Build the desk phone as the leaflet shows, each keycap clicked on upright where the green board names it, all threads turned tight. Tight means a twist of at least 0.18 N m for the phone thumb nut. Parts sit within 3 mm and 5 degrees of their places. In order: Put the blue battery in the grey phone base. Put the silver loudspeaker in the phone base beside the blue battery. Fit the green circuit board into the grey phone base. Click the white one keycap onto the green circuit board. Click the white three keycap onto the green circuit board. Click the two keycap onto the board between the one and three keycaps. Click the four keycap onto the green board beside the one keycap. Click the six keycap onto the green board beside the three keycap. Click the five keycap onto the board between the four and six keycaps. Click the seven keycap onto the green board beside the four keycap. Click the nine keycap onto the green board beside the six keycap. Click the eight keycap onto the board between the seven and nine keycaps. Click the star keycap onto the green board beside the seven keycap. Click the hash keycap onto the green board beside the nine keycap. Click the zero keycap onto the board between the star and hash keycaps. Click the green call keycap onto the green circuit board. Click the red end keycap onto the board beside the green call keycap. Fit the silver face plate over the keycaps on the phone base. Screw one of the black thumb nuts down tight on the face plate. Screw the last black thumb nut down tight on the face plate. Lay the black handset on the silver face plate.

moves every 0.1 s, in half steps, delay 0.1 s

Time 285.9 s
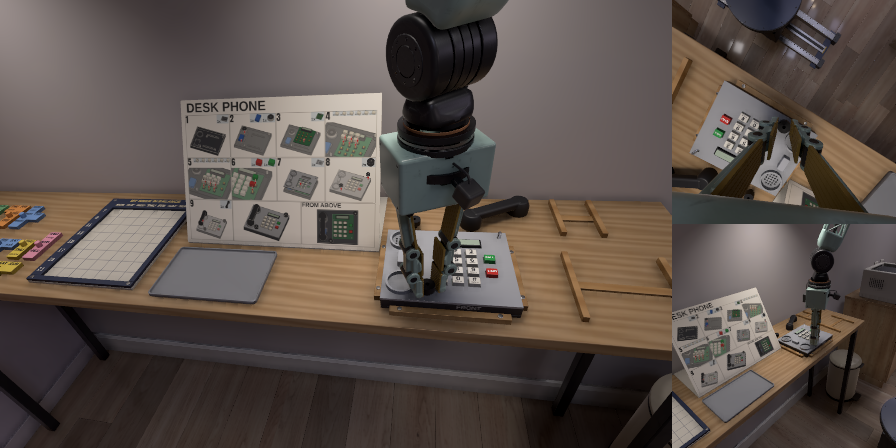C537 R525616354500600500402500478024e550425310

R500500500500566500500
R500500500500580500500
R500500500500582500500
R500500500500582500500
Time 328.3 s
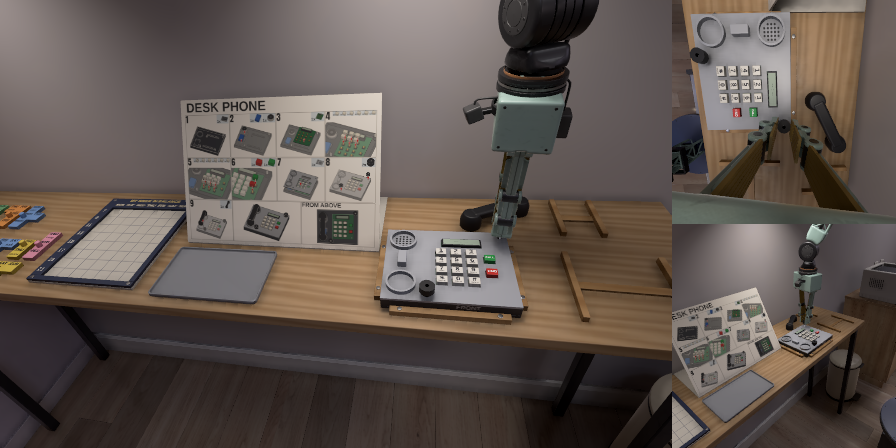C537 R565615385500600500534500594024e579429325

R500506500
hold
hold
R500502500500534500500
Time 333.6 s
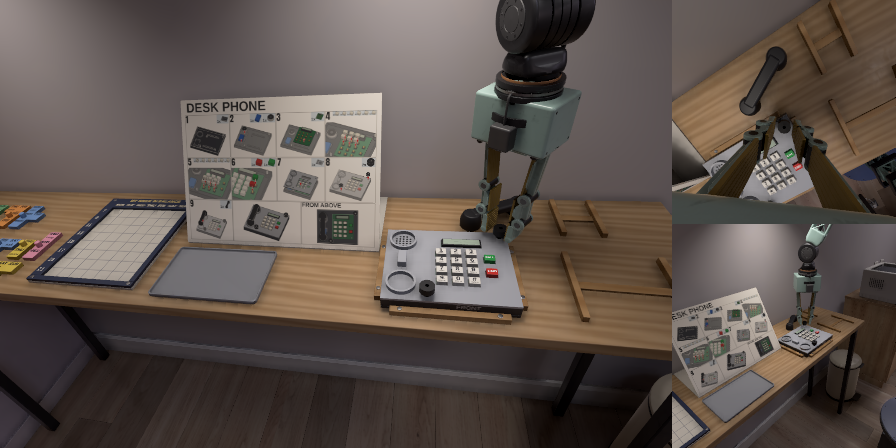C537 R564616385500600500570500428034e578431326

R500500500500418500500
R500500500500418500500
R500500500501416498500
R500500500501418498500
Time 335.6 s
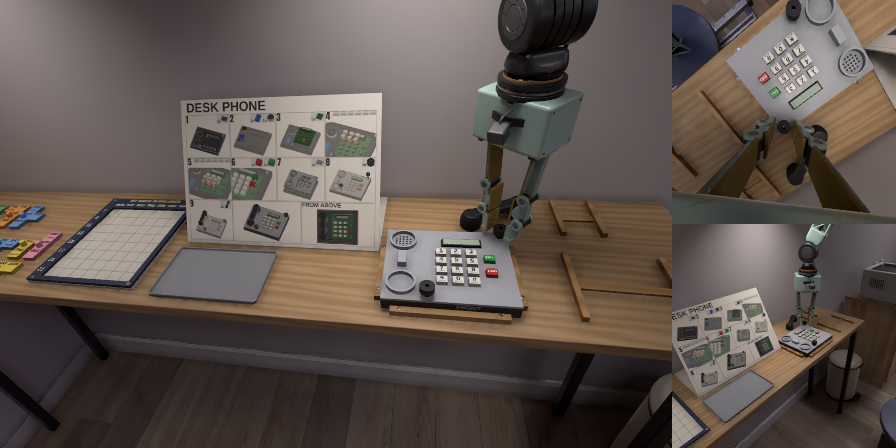C537 R564616385499600500437500578034e579430326

R500500500500418500500
R500500500501418498500
R500500500501422498500
R500500500500448500500
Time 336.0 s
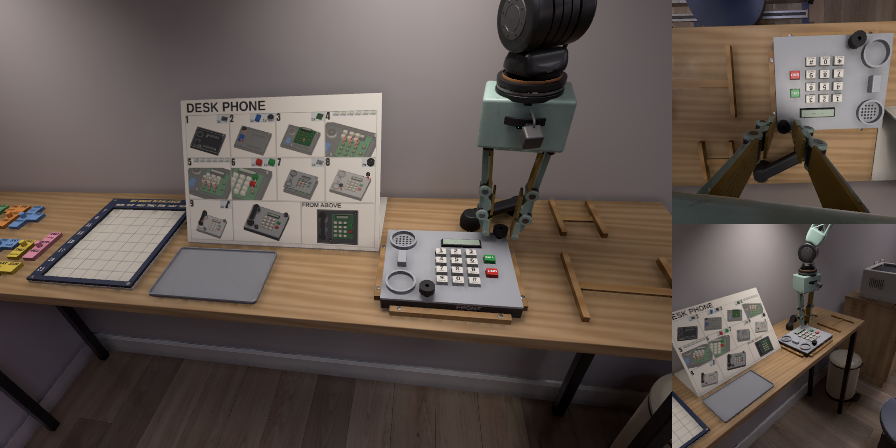C537 R564616385500600500404500528034e579431326

hold
hold
R500500500500502500479
R500500500
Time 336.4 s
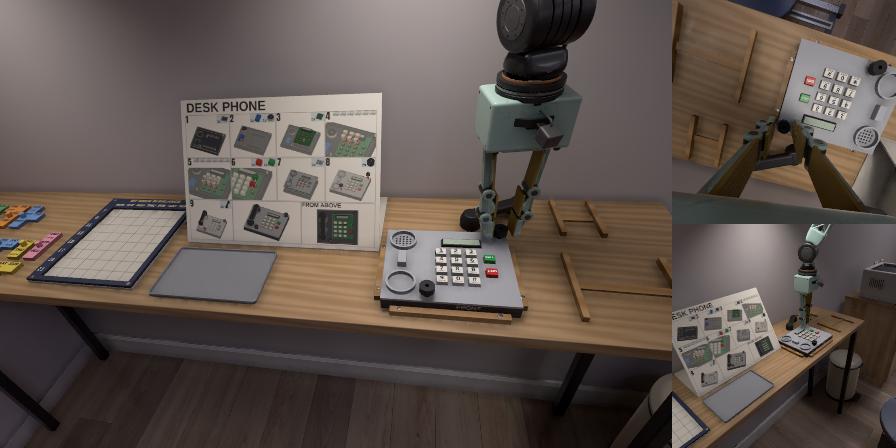C537 R564616385500600500400500505034e579431326

hold
hold
hold
hold
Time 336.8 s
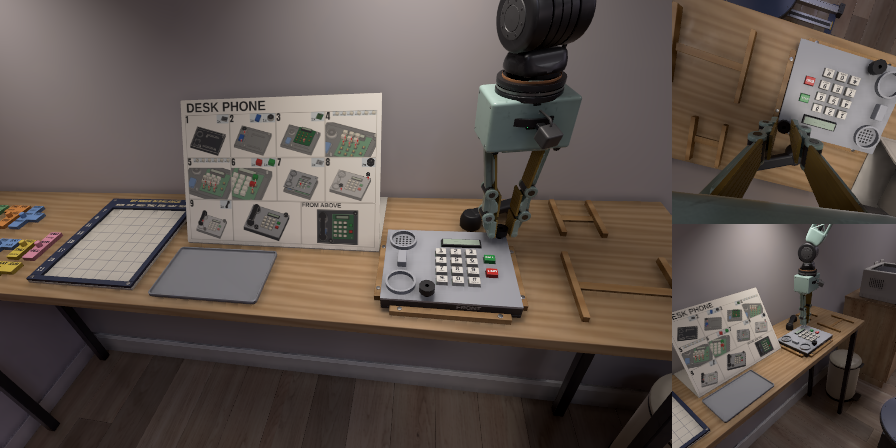C537 R564616385500600500400500505024e579431326

R500500500500502500500
R500500500500530500500
R500500500500562500500
R500500500500580500500
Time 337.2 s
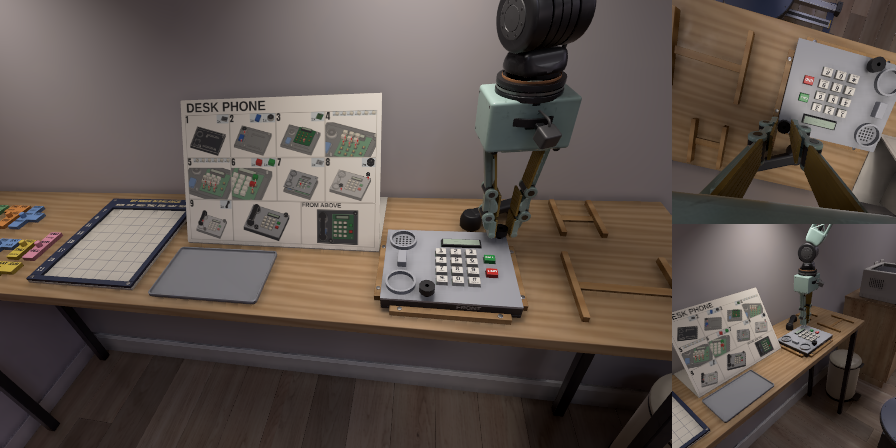C537 R564616385500600500401500513024e579431326

R500500500500582500500
R500500500500582500500
R500500500500582500500
R500500500500582500500
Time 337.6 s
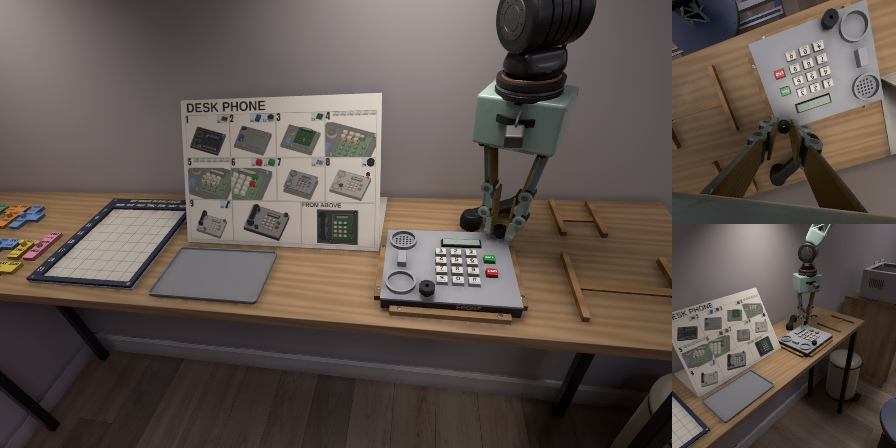C537 R564616385500600500425500567024e579431326

R500500500500584500500
R500500500500582500500
R500500500500582500500
R500500500502582501500
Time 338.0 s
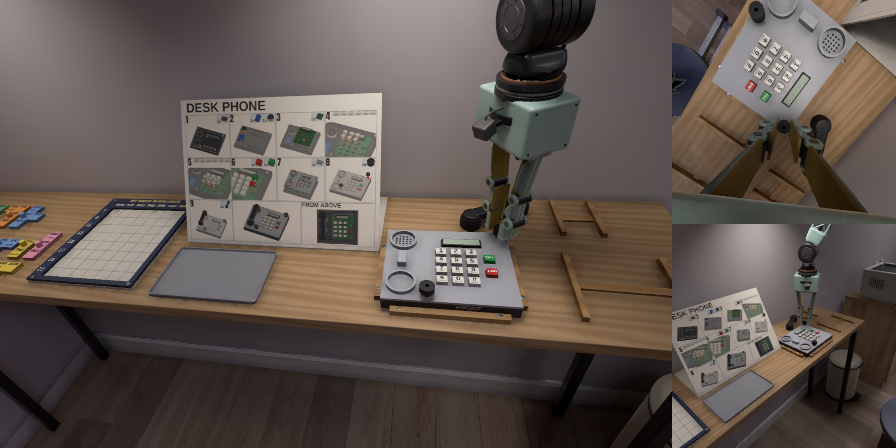C537 R564616385500600500477500597024e578431326

R500500500502582501500
R500500500500582500500
R500500500500582500500
R500500500500582500500
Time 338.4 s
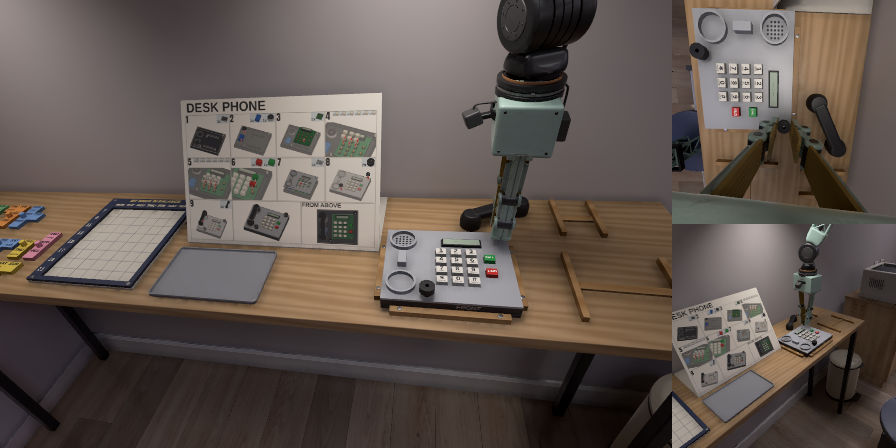C537 R564616385500600500537500593024e578431326

R500500500500582500500
R500500500500584500500
R500500500502584501500
R500500500502582501500
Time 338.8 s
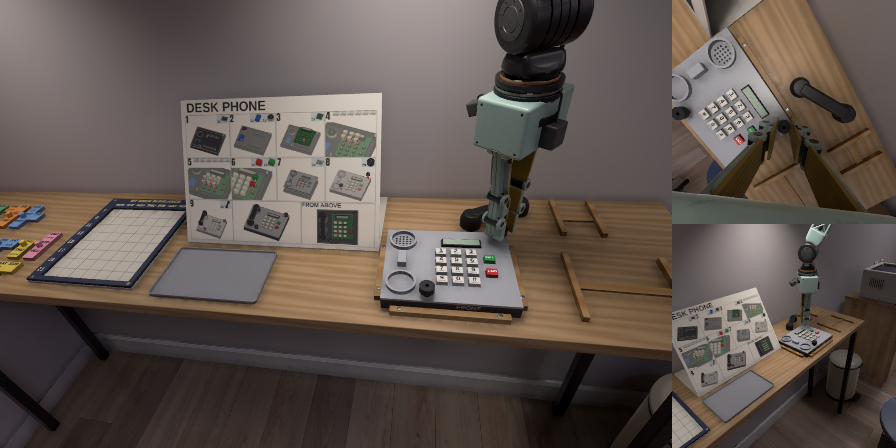C537 R564616385501600500584499555024e578431326

R500500500500582500500
R500500500499582502500
R500500500499582502500
R500500500500582500500
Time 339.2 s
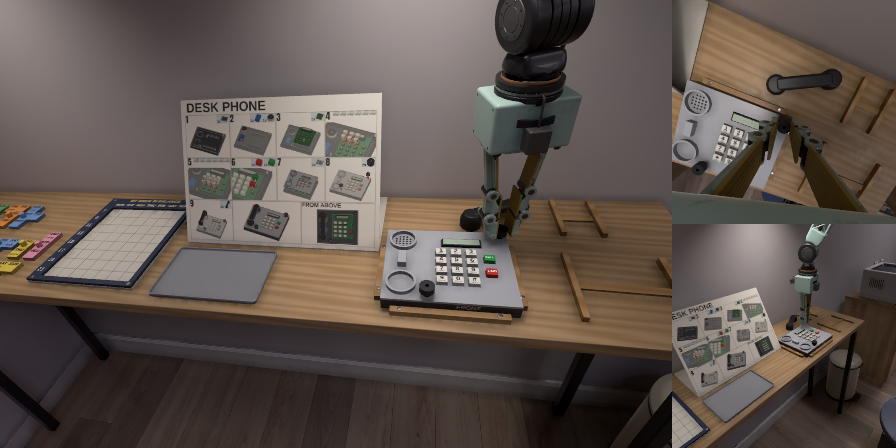C537 R564616385500600500600500497024e578431326

R500500500500582500500
R500500500502582501500
R500500500500582500500
R500500500500582500500
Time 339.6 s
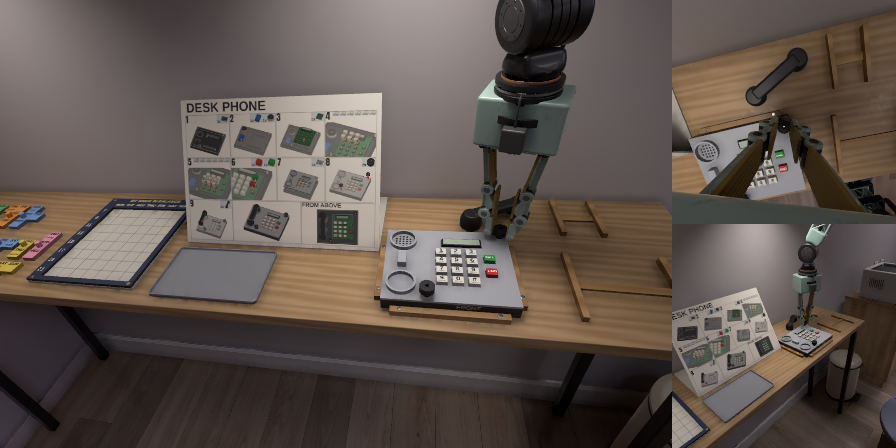C537 R564616385501600500580500441024e578431326

R500500500500582500500
R500500500500582500500
R500500500500582500500
R500500500502582501500
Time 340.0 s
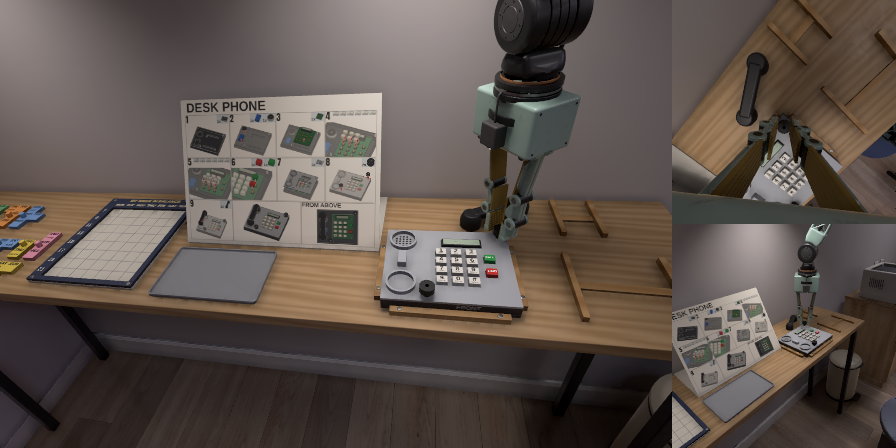C537 R564616385501600500532499405024e578431326

R500500500500584500500
R500500500500582500500
R500500500502582501500
R500500500502582501500
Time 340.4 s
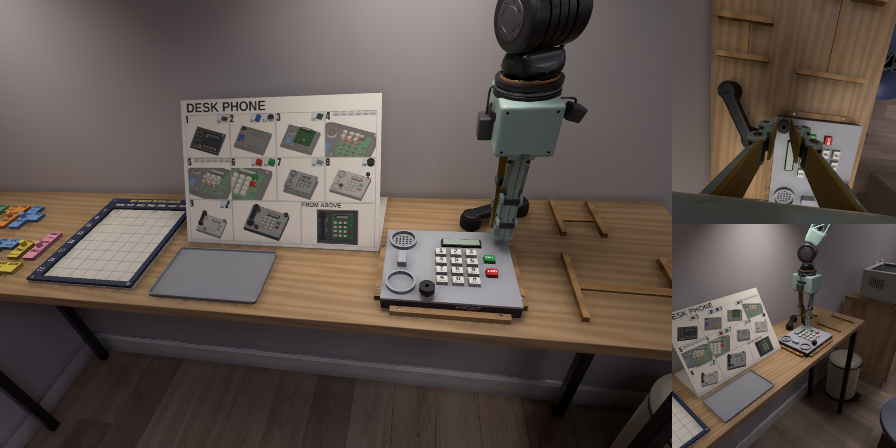C537 R564616385501600499472500404024e578431326

R500500500500582500500
R500500500500582500500
R500500500500576500500
R500500500500546500500
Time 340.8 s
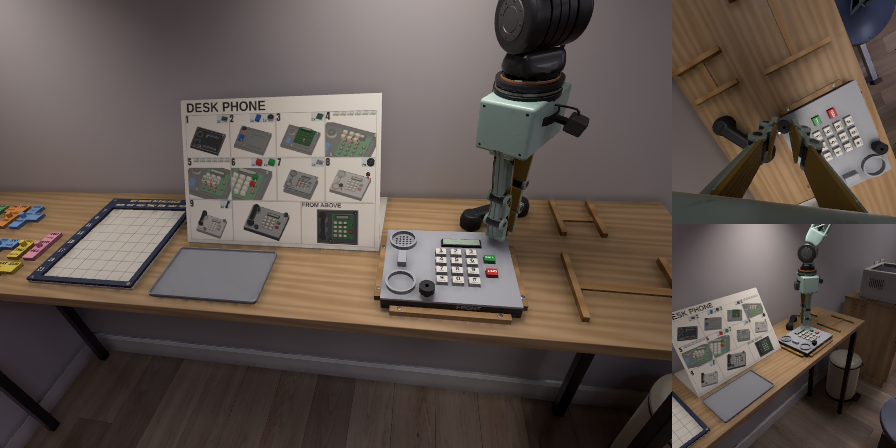C537 R564616385500600500422500437024e578431326

hold
hold
R500500500500500500510
hold
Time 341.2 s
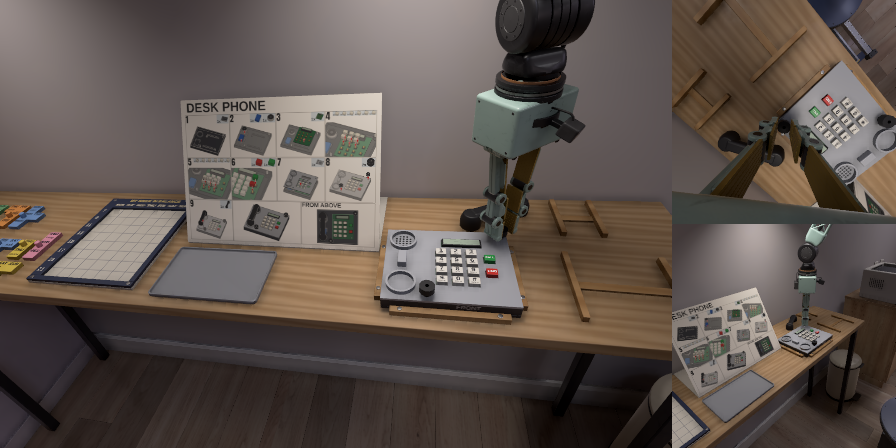C537 R564616385500600500411500454024e578431326

hold
hold
hold
R500500500500478500500
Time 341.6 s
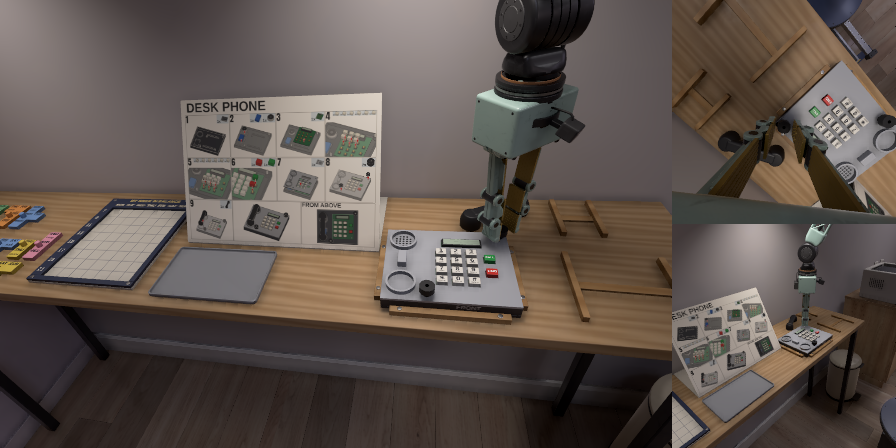C537 R564616385500600500411500454034e578431326

R500500500500446500500
R500500500500424500500
R500500500500418500500
R500500500500418500500
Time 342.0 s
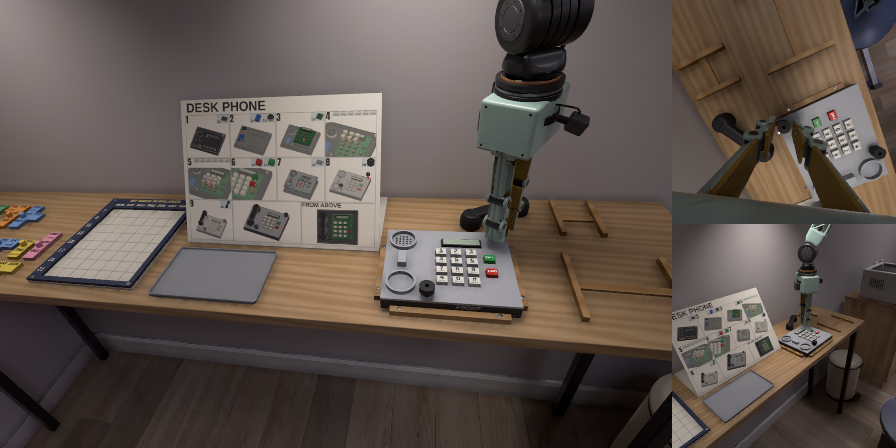C537 R564616385500600500437500423034e578431326

R500500500500418500500
R500500500500418500500
R500500500500418500500
R500500500500418500500
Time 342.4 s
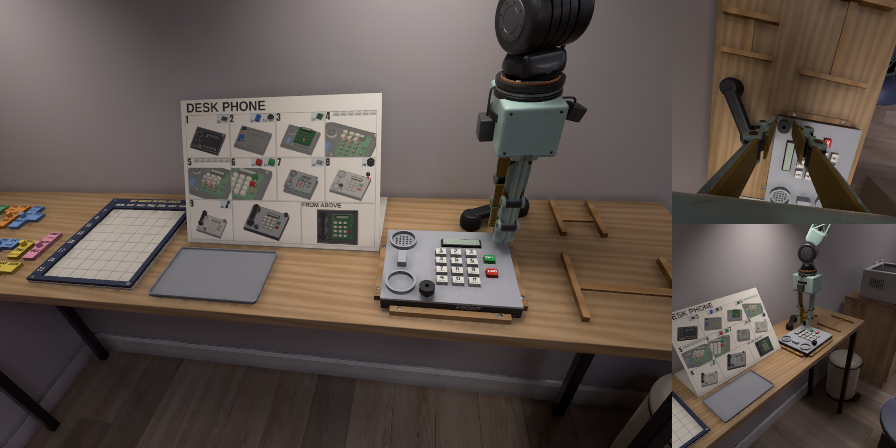C537 R564616385500600500492500400034e578431326

R500500500500418500500
R500500500500418500500
R500500500500418500500
R500500500500418500500
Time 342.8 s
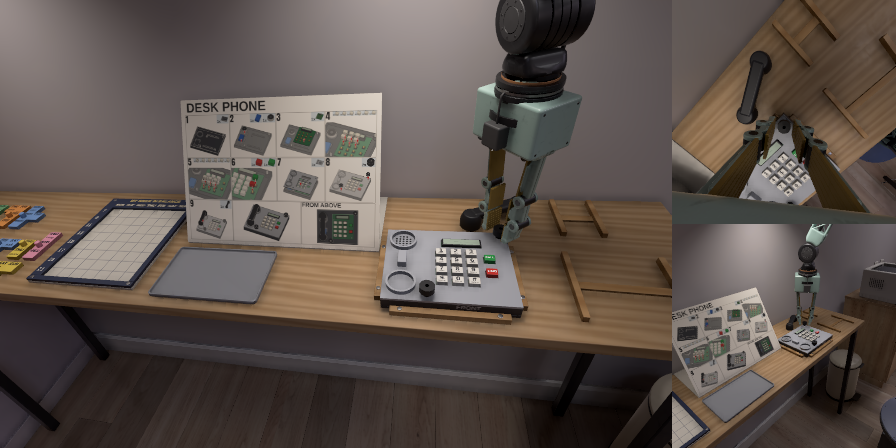C537 R564616385500600500550500414034e578431326

R500500500500418500500
R500500500500418500500
R500500500500418500500
R500500500500418500500
